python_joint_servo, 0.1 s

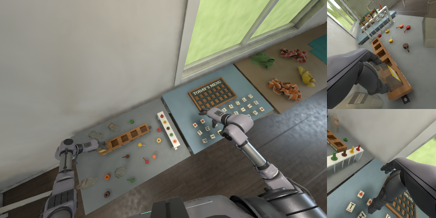R joints -27 42 131 35 -58 1, 350 -330 1092, 0 0 -100, 91 42 0, 96, tips 15 -12 123, 26 105 124, 5 106 125, -16 106 122, -40 102 103. L joints 6 35 57 75 -76 -105, 347 464 885, 0 0 -100, -26 96 0, 49, tips 15 -14 124, 23 -78 125, 5 -78 125, -12 -43 56, -28 -40 51. Torso joints 702. Base. Camera 215 -11 1789, 35 -7 -93, -20 -98 0
right.servo_j([-0.478, 0.725, 2.290, 0.619, -1.017, 0.022])
right.gripper.move(0.096)
right.move_thumb(0.015, -0.012, 0.123)
right.move_index(0.026, 0.105, 0.124)
right.move_middle(0.005, 0.106, 0.125)
right.move_ring(-0.016, 0.106, 0.122)
right.move_little(-0.040, 0.102, 0.103)
left.servo_j([0.113, 0.603, 1.003, 1.312, -1.328, -1.837])
left.gripper.move(0.049)
left.move_thumb(0.015, -0.014, 0.124)
left.move_index(0.023, -0.078, 0.125)
left.move_middle(0.005, -0.078, 0.125)
left.move_ring(-0.012, -0.043, 0.056)
left.move_little(-0.028, -0.040, 0.051)
torso.move(0.702)
base.move(0.000, 0.000, 0.000)

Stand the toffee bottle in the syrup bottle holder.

left.servo_j([0.115, 0.602, 0.999, 1.309, -1.334, -1.846])
left.gripper.move(0.050)
left.move_thumb(0.016, -0.013, 0.124)
